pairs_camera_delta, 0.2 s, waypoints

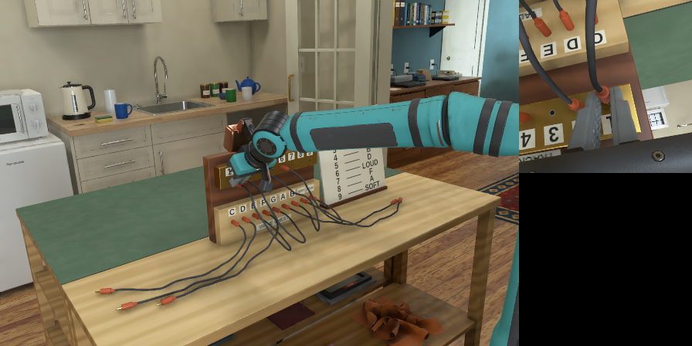R -58 20 1188, -41 47 78, -81 21 -55, 12. Base. Camera 568, -4 -95 -30

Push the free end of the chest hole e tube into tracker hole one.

position x=-5 y=-1 z=+7 grip=-12 | base forward=+0 left=+0 turn_left=+0.0
